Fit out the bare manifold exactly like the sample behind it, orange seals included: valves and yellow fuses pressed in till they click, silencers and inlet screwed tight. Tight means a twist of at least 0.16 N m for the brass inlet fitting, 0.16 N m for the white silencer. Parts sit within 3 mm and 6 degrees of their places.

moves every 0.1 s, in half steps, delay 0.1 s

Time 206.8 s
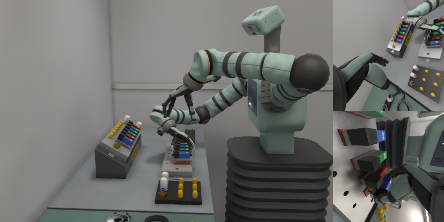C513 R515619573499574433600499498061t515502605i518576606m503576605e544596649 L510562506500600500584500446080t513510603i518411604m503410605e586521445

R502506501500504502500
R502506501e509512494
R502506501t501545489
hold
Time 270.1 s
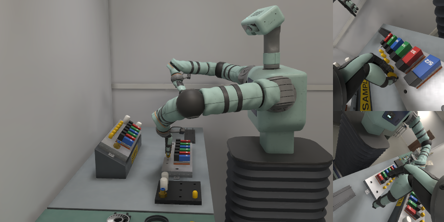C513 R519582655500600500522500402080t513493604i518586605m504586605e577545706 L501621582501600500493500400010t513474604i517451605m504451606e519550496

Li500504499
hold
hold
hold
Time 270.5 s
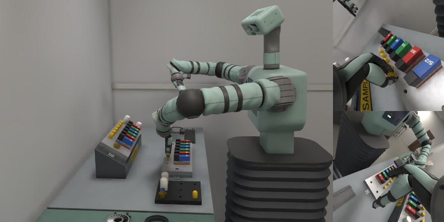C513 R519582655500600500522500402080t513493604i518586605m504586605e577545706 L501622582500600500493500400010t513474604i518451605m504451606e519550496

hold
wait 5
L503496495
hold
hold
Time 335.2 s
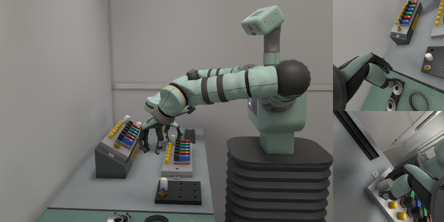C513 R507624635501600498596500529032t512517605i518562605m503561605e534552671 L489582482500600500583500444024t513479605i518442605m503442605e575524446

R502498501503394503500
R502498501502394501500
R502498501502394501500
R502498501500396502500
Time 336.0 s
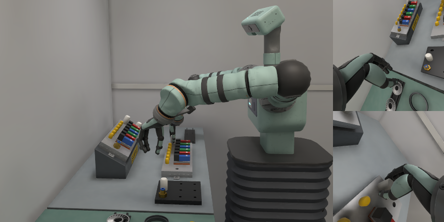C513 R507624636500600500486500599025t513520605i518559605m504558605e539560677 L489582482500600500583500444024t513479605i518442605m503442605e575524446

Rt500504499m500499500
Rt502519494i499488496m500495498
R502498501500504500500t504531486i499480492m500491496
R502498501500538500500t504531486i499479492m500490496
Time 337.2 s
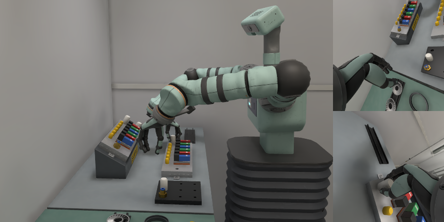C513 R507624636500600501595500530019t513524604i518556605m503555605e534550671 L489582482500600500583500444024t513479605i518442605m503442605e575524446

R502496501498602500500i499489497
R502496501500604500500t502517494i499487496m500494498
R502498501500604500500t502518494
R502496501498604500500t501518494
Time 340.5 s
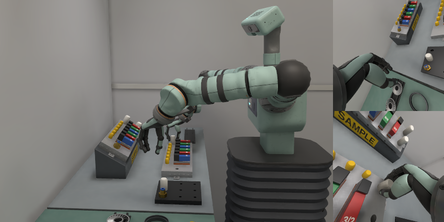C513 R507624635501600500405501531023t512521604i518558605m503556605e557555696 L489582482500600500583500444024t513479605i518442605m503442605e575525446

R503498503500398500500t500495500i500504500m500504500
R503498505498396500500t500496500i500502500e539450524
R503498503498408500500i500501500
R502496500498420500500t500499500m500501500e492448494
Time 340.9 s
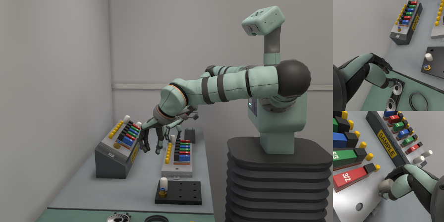C513 R507624636501600501406501467031t513518604i518561605m503560605e564548701 L489582482500600500583500444024t513479605i518442605m503442605e575524446

R502496500498428499500
R499496502498438500500
R497496503499448502500e480482486
R499496502500452500500
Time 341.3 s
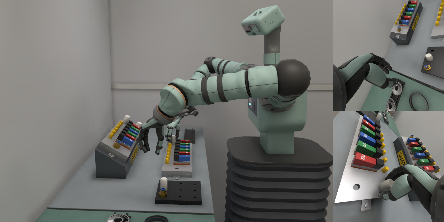C513 R507624636500600501441501419032t512517604i518561605m503561605e560537698 L489582482500600500583500444024t513479605i518442605m503442605e575524446

R502498501500450498500
R502498501498432499500
R502498500498410500500
R501496498498398500500
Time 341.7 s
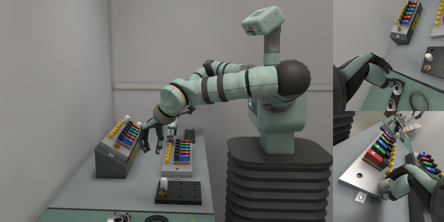C513 R507624636500600501484501401032t512517604i518561605m503561605e558547697 L489582482500600500583500444024t513479605i518442605m503442605e575524446

R500496498500394500500e442530456
R500498500500394500500
R502498500502394500500
R502498500502394500500e437508433
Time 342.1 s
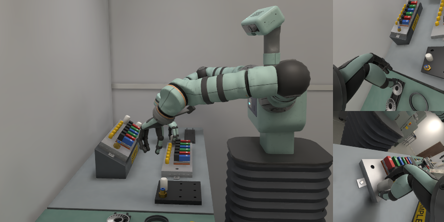C513 R507624636500600499551499414032t512517604i518561605m503561605e549551690 L489582482500600500583500444024t513479605i518442605m503442605e575524446

R502496500502394501500
R502496501504394501500
R502498501504394501500
R502498500502394501500
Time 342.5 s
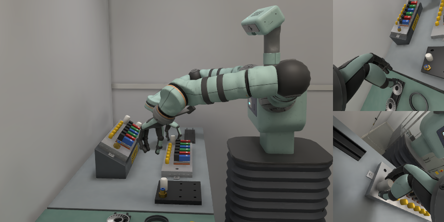C513 R507624636500600499597500477032t512517604i518561605m503561605e538553677 L489582482500600500583500444024t513479605i518442605m503442605e575524446

R500498502502394501500e474490459
R500498502504394501500
R502498501502394501500
R503498503503394503500
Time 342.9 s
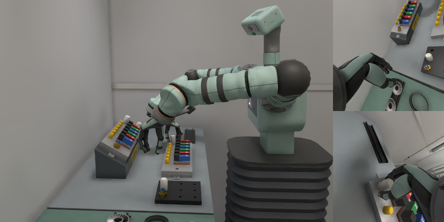C513 R507624635501600499584500554032t512517604i518561605m503561605e533552669 L489582482500600500583500444024t513479605i518442605m503442605e575524446

R503498503501396504500
R502496501500396502500
R502498501500396500500t500502500i500499500m500499500
R502498501500428500500t500505500i500495500m500495500
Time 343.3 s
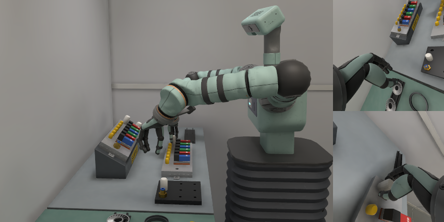C513 R507624635501600500508500600032t512517604i518561605m503561605e537558675 L489582482500600500583500444024t513479605i518442605m503442605e575524446

R502498501500472502500t500505500
Rt500505500i500495500m500495500
Rt500504500i500498500m500496500
Rt501509497i500493498m501498499
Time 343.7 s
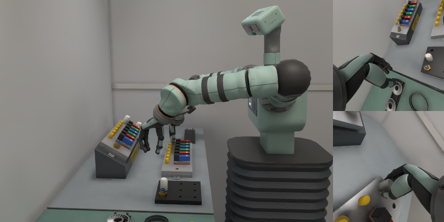C513 R507624636500600500486500599023t513521604i518557605m503556605e539560677 L489582482500600500583500444024t513479605i518442605m503442605e575524446

R502498501500502500500t503524491i499484494m501493497
R502498501500530500500t504533484i499477490m501489495
R502498501500570500500t504531486i499479492
R502496501500592500500i499478492m500489496
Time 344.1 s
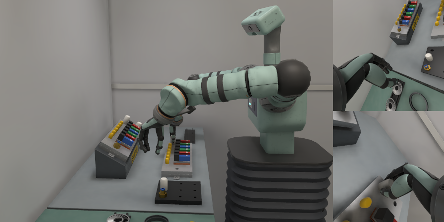C513 R507624636500600500503500600018t513525604i518555605m504555604e537559675 L489582482500600500583500444024t513479605i518442605m503442605e575524446

R502496501500598500500t504529487i499479492m500490496
R502496501500598500500t503527489i499481493m500491497
R502496501500598500500t503523491i499483494m501492497
R502496501500596500500t503519493i498486495m501493497
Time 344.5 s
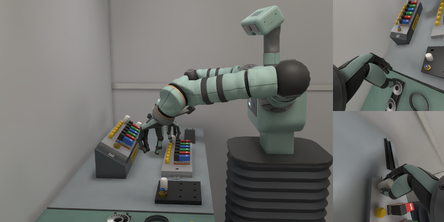C513 R507624636500600500570500571018t512525604i519555605m503555605e533552669 L489582482500600500583500444024t513479605i518442605m503442605e575524446

R502496501500596500500t503516495i498488496m500495498
R502496501500596500500t502514496i498490497
R502496501500598502500t502513496m500496499
R502496501499598502500
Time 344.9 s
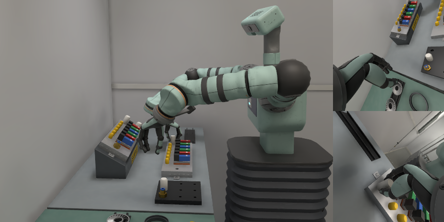C513 R507624636500600501600500495019t513524604i519556605m503555605e535551673 L489582482500600500583500444024t513479605i518442605m503442605e575524446

R502496501498596500500t502515496i498489497
R502496501498596500500t502518494i498487496m500495498
R502496501500596500500t502519494i499486496m500494498
R502496501500596500500
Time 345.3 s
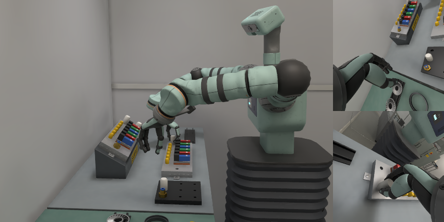C513 R507624636500600500576500435019t514524604i518556605m503554605e541551682 L489582482500600500583500444024t513479605i518442605m503442605e575524446

R502496501499596502500t501519493i499486495e554484553
R502496501499594502500t503528488i498480492m501492496
R502496501498590500500
R502496501500588500500t503530486i499478491m501490496e544470531
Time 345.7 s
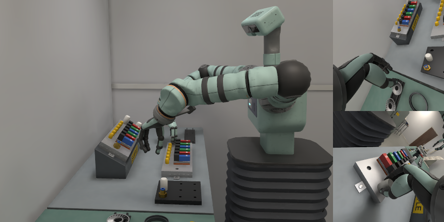C513 R507624636500600501514501401018t513524604i517556605m503554605e553548694 L489582482500600500583500444024t513479605i518442605m503442605e575525446

R502498501500586502500
R502498500500572502500e511454504
R502496500500556500500t502528488i499479492
R500496502500546500500t503527489i498480493
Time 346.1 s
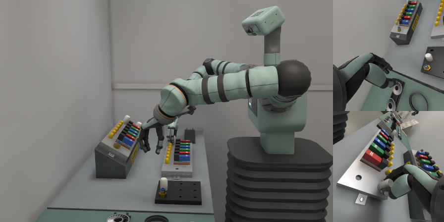C513 R507624636500600501456501410018t512525604i519555605m503554605e560540698 L489582482500600500583500444024t513479605i518442605m503442605e575525446

R502498501500542500500t505526490i498482493m500491497e497474495
R504498499500550500500t506524491i497483494
R502498501500562500500t507522492i498485495m500492497
R501498504500570502500t509521493i498488496
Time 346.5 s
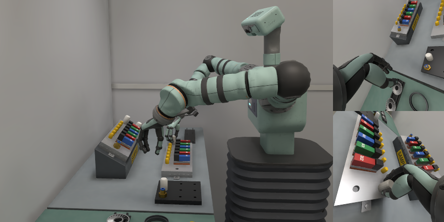C513 R507624635501600500423501437018t507524604i519553605m503555605e562539699 L489582482500600500583500444024t513479605i518442605m503442605e575525446

R501498504500578502500t511520494i498489496
R499496504500578502500t512518494m501492497
R499496504500550502500
Rt514517495m500492497
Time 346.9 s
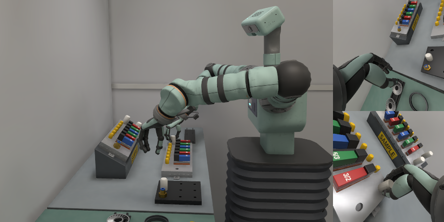C513 R507624635501600499402500478018t506524604i519553605m504555605e563547700 L489582482500600500583500444024t513479605i518442605m503442605e575525446

Rt515519494
Rt515521493i498488496m500491497
Rt511515496i498491497m500494498
Rt503504499i499497499m500498499
Rt500499500i500501500m500501500
Rt500499500i500501500m500502500
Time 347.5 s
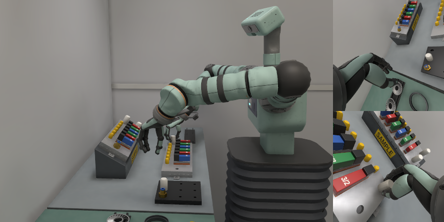C513 R507624635500600499402500481019t506523604i519554605m503555605e562548700 L489582482500600500583500444024t513479605i518442605m503442605e575525446

Rt500498500i500502500m500502500
Rt500498500i500502500m500503500
Rt502494500i500505500m500506500
Rt504495501i499506500m500504500
R502494501t505497501i499504500
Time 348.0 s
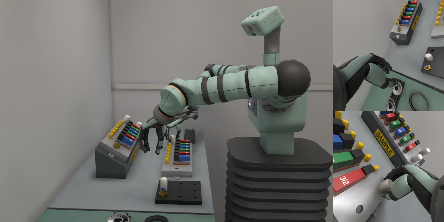C513 R507624636500600500402500482029t507519604i519559605m503561605e562548700 L489582482500600500583500444024t513479605i518442605m503442605e575525446

R502484501t504499501
R502474500t503500500i499500500
R503468493500498500500
R502464481500496500500
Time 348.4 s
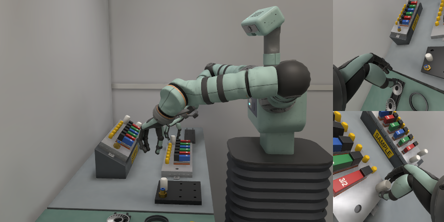C513 R507620636500600500402500481033t511517605i518562605m503562605e563545700 L489582482500600500583500444024t513479605i518442605m503442605e575525446

R498466455500494500500t501500500
R494468432500490500500
R494476413500486500500
R493484401500484500500m500501500
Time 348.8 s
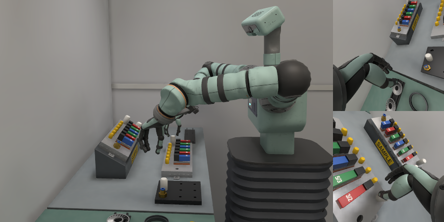C513 R506614624500600500403500475032t512517605i518562605m503562605e554545694 L489582482500600500583500444024t513479605i518442605m503442605e575525446

R492490397500486500500t500499500
R492494397500486500500i500501500e429512426
R494496397498484500500e436510423
R494496399499484502500
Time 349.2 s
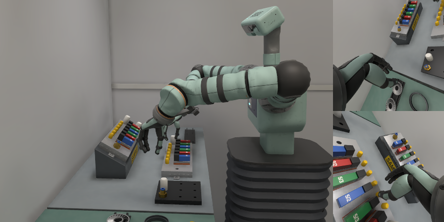C513 R504613604501600501406501466033t512516605i518562605m503562605e541547682 L489582482500600500583500444024t513479605i518442605m503442605e575525446

R492496399499484502500
R492496399498484500500
R492498399498484500500
R492498399498486500500t500499500m500501500
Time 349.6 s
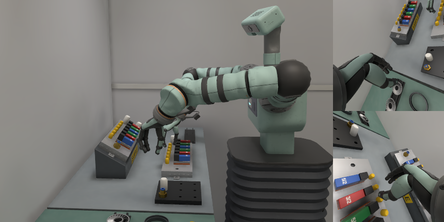C513 R502612578501600500412501453034t512516605i518563605m503563605e528551659 L489582482500600500583500444024t513479605i518442605m503442605e575524446

R492496399499486502500
R492496397499484502500i500501500
R492496397498484500500e488504408
R492498399498484500500e494504407
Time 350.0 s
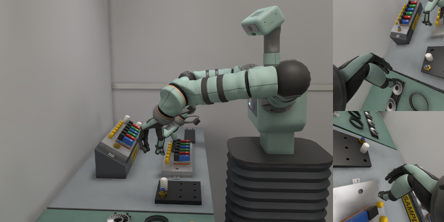C513 R500612558500600501417501445035t512515605i518563605m503563605e525552644 L489582482500600500583500444024t513479605i518442605m503442605e575524446

R493498401499484502500
R493500403499486502500
R490502408497486503500
R493506417496488501500
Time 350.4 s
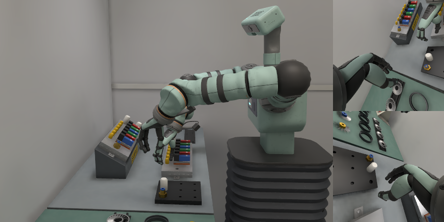C513 R498613535501600501424501435036t512515605i518564605m503563605e525554623 L489582482500600500583500444024t513479605i518442605m503442605e575524446

R495510435498490500500
R497514453499492502500e520504444
R497512470e515496459
R496508484499498502500e510498475
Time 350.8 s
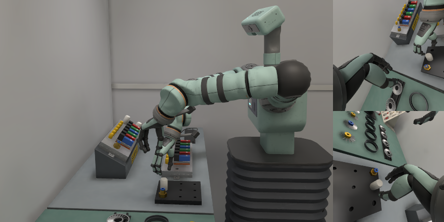C513 R497616519501600501430501429036t512515605i518564605m503563605e530556605 L489582482500600500583500444024t513479605i518442605m503442605e575524446

R497504497498498500500e504502489
hold
R501496504
hold
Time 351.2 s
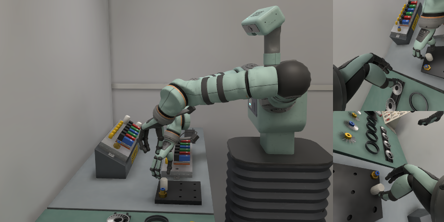C513 R497617517501600500430501428036t512515605i518564605m503563605e530556605 L489582482500600500583500444024t513479605i518442605m503442605e575524446

hold
hold
R503496503
hold
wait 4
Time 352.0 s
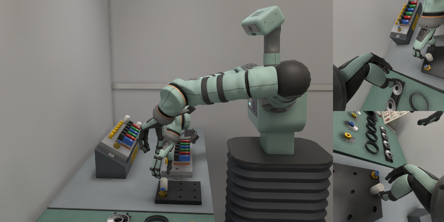C513 R497617517501600500430501428036t512515605i518564605m503563605e530556605 L489582482500600500583500444024t513479605i518442605m503442605e575524446

hold
R507508503500500502500
R509520502
R507526503
R505530503t500503500i500497500m500497500
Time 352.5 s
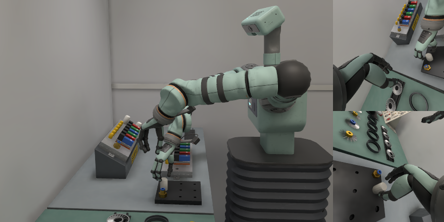C513 R498622517500600500430500428036t512515605i518564605m503563605e531558604 L489582482500600500583500444024t513479605i518442605m503442605e575524446

R502526501t500505500i500494500m500495500
R502520501t500505500m500495500
Rt500505500i500494500m500494500
R503500503499498502500t500504500i500495500m500494500
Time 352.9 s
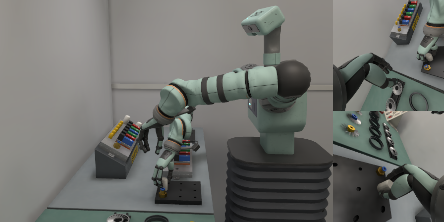C513 R497627517500600500430500428026t512520605i518558606m503559605e532561603 L489582482500600500583500444024t513479605i518442605m503442605e575524446

Rt500504500
R502496501500500500500t501507499i500495499m500498499
Rt502521493i499486495m501494497
Rt503530487i499481492m501491495
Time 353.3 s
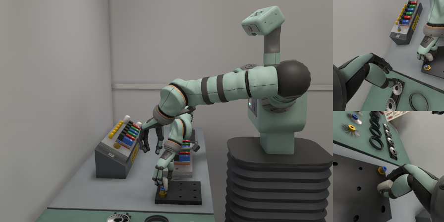C513 R497627517499600500431500428021t513522605i518555606m503555606e532561604 L489582482500600500583500444024t513479605i518442605m503442605e575524446

Rt502524491i499485494m500492497
Rt501514495i499490497m500495498
R503496503t501512496i499491497
R503486505t501511497i499492498m501496499
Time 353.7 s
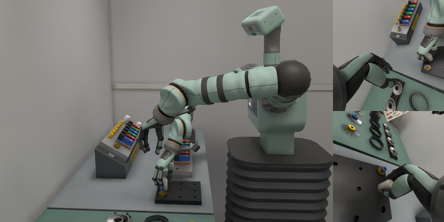C513 R497627517499600500431500428019t513524604i518554605m503555605e532561603 L489582482500600500583500444024t513479605i518442605m503442605e575524446

R504474509500496500500t501511497i500493498
R507462529500486500500
R512454551500478500500
R516450566500470500500t501513496i499491497m500495498
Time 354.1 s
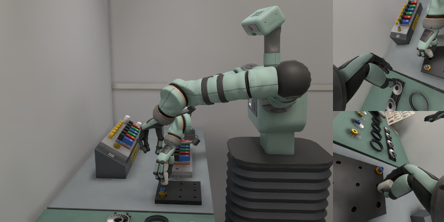C513 R499619523499600500438499422019t513523604i518555605m504556605e527557612 L489582482500600500583500444024t513479605i518442605m503442605e575524446

R518452576500464498500t502515496i499490497e478466588
R519458582500462498500t502518494i499489496m500494497
R521466581501460498500t502519494i499488496
R521474579501460498500t502520493i499486495m500492497
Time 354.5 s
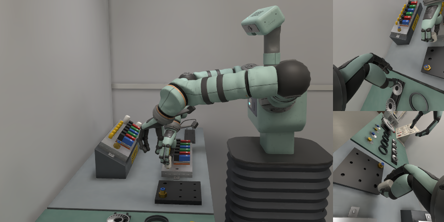C513 R502612537499600499458499409019t513523604i518554605m503555605e524552628 L489582482500600500583500444024t513479605i518442605m503442605e575524446

R519480582500462498500t502521493
R520488584500462498500i499486495
R520494584501460498500
R521496581501460498500
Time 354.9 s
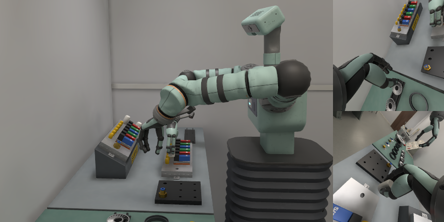C513 R506609555499600499486499401018t513524604i517554605m503555605e525551646 L489582482500600500583500444024t513479605i518442605m503442605e575524446

R521496581501460498500
R520498584502460500500t502520494i500487496m501493498
R520498584500462500500t501519494
R520498584500462498500
